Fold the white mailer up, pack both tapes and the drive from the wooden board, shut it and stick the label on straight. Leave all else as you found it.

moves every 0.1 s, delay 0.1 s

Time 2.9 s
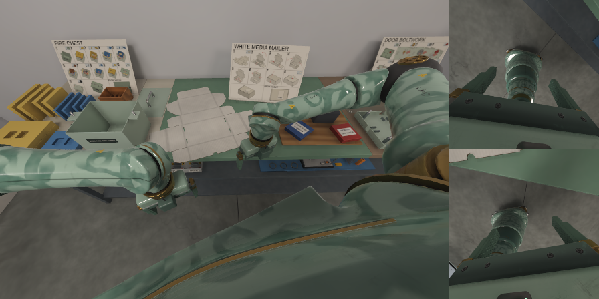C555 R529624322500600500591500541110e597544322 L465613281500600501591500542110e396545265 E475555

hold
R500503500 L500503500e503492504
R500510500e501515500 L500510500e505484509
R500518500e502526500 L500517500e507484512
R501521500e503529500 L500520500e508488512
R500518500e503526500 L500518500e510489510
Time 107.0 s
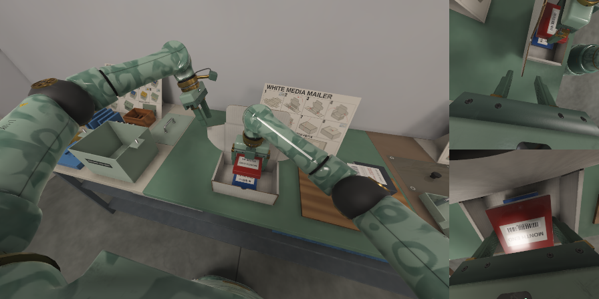C546 R525616339500600500597500475102e570572283 L484584369533594492476500403045e420539318 E514546

R500533500501500500500
R500539499
R500535500
R500527500
R499519499
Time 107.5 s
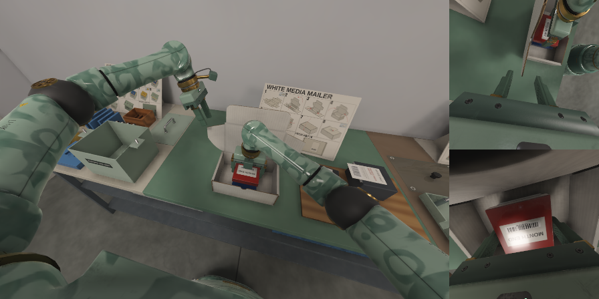C546 R525632339500600500597500475102e568579280 L484584369533594492476500403045e420539318 E514546

R499510499
R500503499500500500510
hold
hold
hold
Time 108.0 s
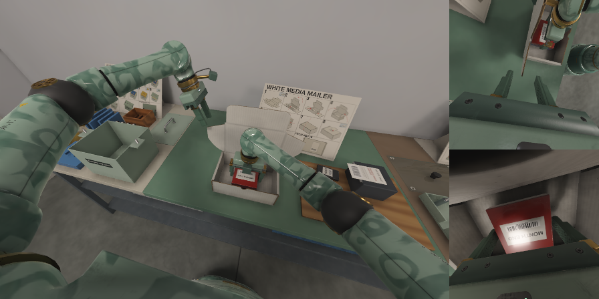C546 R525637339500600500597500475110e566581279 L484584369533594492476500403045e420539318 E514546

R500496500
R501477499
R503457498
R512451494
R522456490500499500500
R531470487499492500500
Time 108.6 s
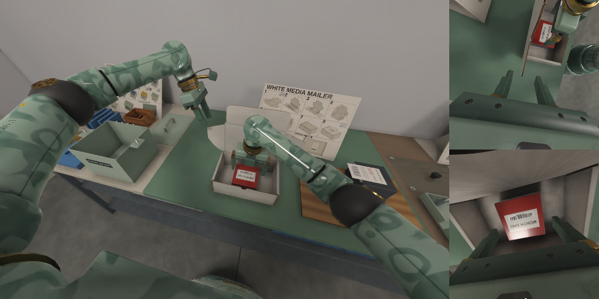C546 R527622338500600501597500475110e572576281 L484584369534594492476500403045e420539318 E514546

R538484485499485500491e535499490
R541494483499482500500e535505485
R541499482499482499494e534506482
R541500483499481499500e532505481
R541500484499481499493e530505479
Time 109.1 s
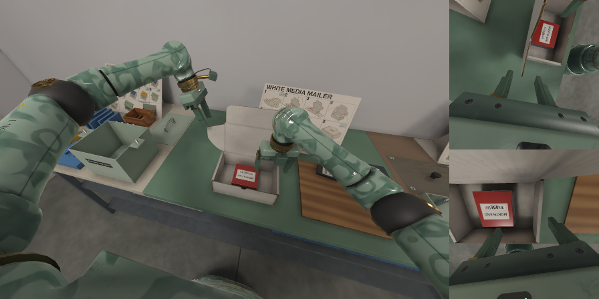C546 R547614330500600501600500499095e591576275 L484584369533594492476500403045e420539318 E514546

R542500483499481499500e529505477
R541500483499481500493
R542500486500481499500
R542501489500481499500
R542500497499481499500e513504484
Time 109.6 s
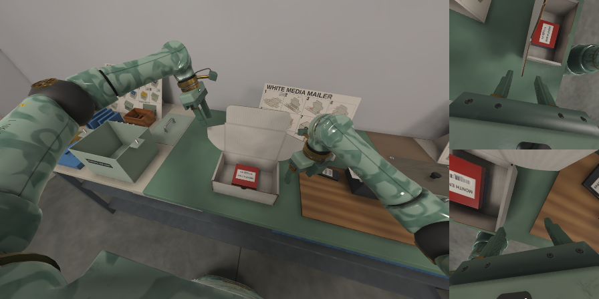C546 R569614322500600501594500535081e607579263 L484584369533594492476500403045e420539318 E514546

R542500505499482499500e508500491
R540500515500482499500e505495499
R537499522500481499500
R534499527500481499500
R532499530501482499500
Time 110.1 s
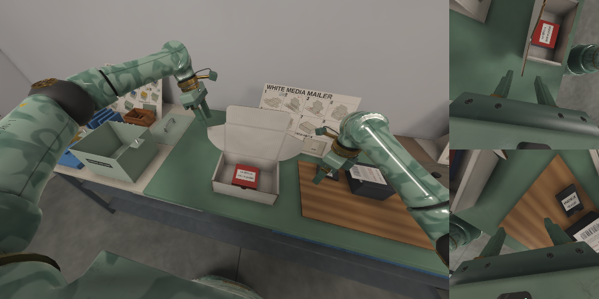C546 R591614327500600500576500565081e610578259 L484584369533594492476500403045e420539318 E514546

R533501529501482499500
R535504526501483499500
R539512520501490499500
R540518513
R527513506
